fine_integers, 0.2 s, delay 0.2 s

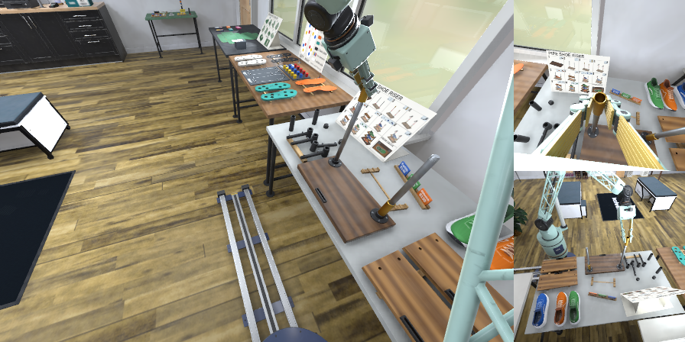R 833 357 423, 58 -41 -71, -58 -82 0, 27. Base. Head 37 48. Camera 43 258 731, 53 41 -74, 61 -80 0
83349,35676,42268,25818,-8181,10690,2726,0,0,0,6509,8363

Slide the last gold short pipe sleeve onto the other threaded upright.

83285,35702,37807,25851,-8184,10648,13,1,7,4,6493,8365
